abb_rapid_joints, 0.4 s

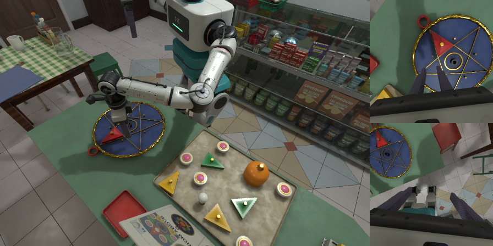R joints 121 39 -82 113 -56 104 -90, 332 -138 321, 0 0 -100, -17 -99 0, 128. L joints 73 40 -65 80 74 -101 21, 544 272 87, 1 0 -100, -24 -97 -1, 34. Torso joints 355. Base. Camera 569 815 731, -32 -55 -77, -87 49 1
T_ROB_R: MoveAbsJ [121.3,38.8,-82.2,112.6,-55.9,104.2,-90.5], vmax, fine, tool0;
T_ROB_R: g_MoveTo 128.0;
T_ROB_L: MoveAbsJ [72.6,40.0,-64.5,80.0,73.7,-100.8,21.4], vmax, fine, tool0;
T_ROB_L: g_MoveTo 34.3;
Set_torso [355.4];
Set_base [0.0,0.0,0.0];

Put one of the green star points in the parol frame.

T_ROB_R: MoveAbsJ [121.4,38.7,-82.2,112.7,-55.9,104.2,-90.4], vmax, fine, tool0;
T_ROB_L: MoveAbsJ [66.2,57.3,-60.5,96.0,78.1,-100.4,23.2], vmax, fine, tool0;
